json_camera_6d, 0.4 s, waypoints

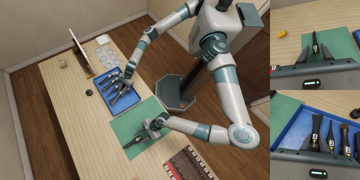R -121 29 1063, -36 79 51, -75 -56 35, 36. L 27 330 856, -52 62 58, -51 -77 37, 51. Camera 995, -1 -43 -90
{"right": {"position": [-0.121, 0.029, 1.063], "rotation": [-0.558, 0.255, -0.789, -0.749, -0.564, 0.348], "gripper": 0.036}, "left": {"position": [0.027, 0.330, 0.856], "rotation": [-0.686, 0.103, -0.721, -0.510, -0.774, 0.375], "gripper": 0.051}}

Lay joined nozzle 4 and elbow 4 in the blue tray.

{"right": {"position": [-0.121, 0.029, 1.063], "rotation": [-0.558, 0.255, -0.790, -0.749, -0.564, 0.347], "gripper": 0.047}, "left": {"position": [0.019, 0.353, 0.896], "rotation": [-0.686, 0.103, -0.720, -0.510, -0.774, 0.375], "gripper": 0.051}}
